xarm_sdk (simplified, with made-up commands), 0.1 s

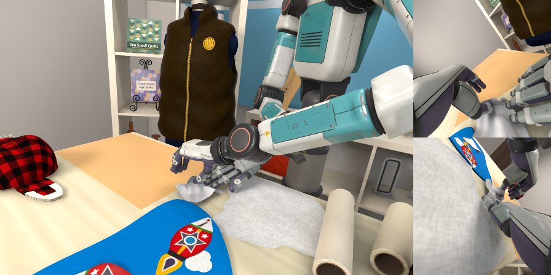R 278 140 756, 11 -15 -98, 97 22 7, 28, tips 55 104 75, 26 142 90, 4 152 94, -18 141 93, -39 120 81. L 427 158 822, 27 -30 -91, -64 66 -40, 34, tips 17 -22 123, 21 -70 123, 4 -70 123, -13 -70 119, -27 -72 108. Camera 481 741 1122, -15 -93 -32, -99 14 6
right.set_servo_cartesian([278.2, 139.6, 756.1, 175.9, 9.6, 102.2])
right.set_gripper_position(257)
right.move_thumb(55.4, 103.8, 74.7)
right.move_index(26.1, 142.1, 89.8)
right.move_middle(4.3, 151.9, 93.6)
right.move_ring(-17.8, 141.3, 92.7)
right.move_little(-39.3, 120.0, 81.0)
left.set_servo_cartesian([427.2, 158.4, 822.4, -156.2, -0.9, -136.3])
left.set_gripper_position(308)
left.move_thumb(17.1, -21.6, 122.7)
left.move_index(20.8, -70.4, 122.9)
left.move_middle(4.0, -70.2, 122.7)
left.move_ring(-12.6, -70.4, 119.3)
left.move_little(-27.2, -72.1, 107.9)

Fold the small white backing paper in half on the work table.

right.set_servo_cartesian([277.4, 138.6, 753.3, 177.1, 9.8, 102.4])
right.set_gripper_position(120)
right.move_thumb(55.4, 104.1, 74.9)
right.move_index(28.1, 138.1, 94.3)
right.move_middle(5.3, 147.0, 100.1)
right.move_ring(-17.7, 141.9, 92.3)
left.set_servo_cartesian([436.9, 164.0, 827.8, -156.1, -0.8, -136.3])
left.set_gripper_position(184)
left.move_thumb(14.9, -24.4, 121.8)
left.move_index(20.8, -70.3, 123.3)
left.move_middle(4.0, -70.1, 123.0)
left.move_ring(-12.6, -70.5, 119.3)
left.move_little(-27.1, -72.3, 108.1)
